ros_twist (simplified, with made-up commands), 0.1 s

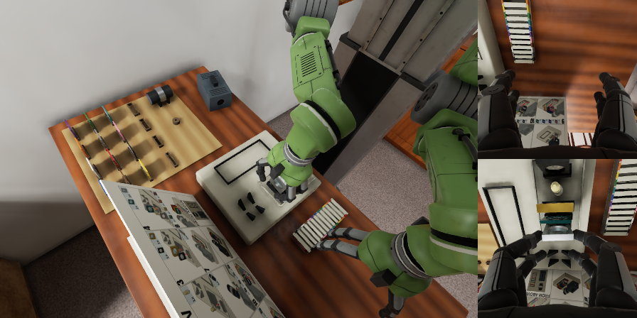R 359 67 118, -2 -11 -99, 1 99 -11, 43, tips 18 -28 147, 18 31 147, -18 26 146, -18 -27 146. L 382 306 151, 0 0 -100, -1 100 0, 126, tips 18 74 147, 18 -74 147, -18 -74 147, -18 74 147. Base. Camera 628 192 623, -39 -38 -83, -78 63 8

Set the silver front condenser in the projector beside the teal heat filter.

right_twist: {linear: {x: 0.002, y: 0.016, z: -0.014}, angular: {x: 0.00, y: 0.00, z: 0.00}}
right_gripper: {position: 0.028}
right_thumb: {thumb_x: 0.000, thumb_y: 0.000, thumb_z: 0.000}
right_index: {index_x: 0.000, index_y: 0.017, index_z: -0.001}
right_middle: {middle_x: 0.000, middle_y: 0.018, middle_z: 0.000}
right_ring: {ring_x: 0.000, ring_y: -0.015, ring_z: 0.003}
left_twist: {linear: {x: 0.000, y: 0.000, z: 0.000}, angular: {x: 0.00, y: 0.00, z: 0.00}}
left_gripper: {position: 0.126}
left_thumb: {thumb_x: 0.000, thumb_y: 0.000, thumb_z: 0.000}
left_index: {index_x: 0.000, index_y: 0.000, index_z: 0.000}
left_middle: {middle_x: 0.000, middle_y: 0.000, middle_z: 0.000}
left_ring: {ring_x: 0.000, ring_y: 0.000, ring_z: 0.000}
cmd_vel: {linear: {x: 0.000, y: 0.000}, angular: {z: 0.00}}
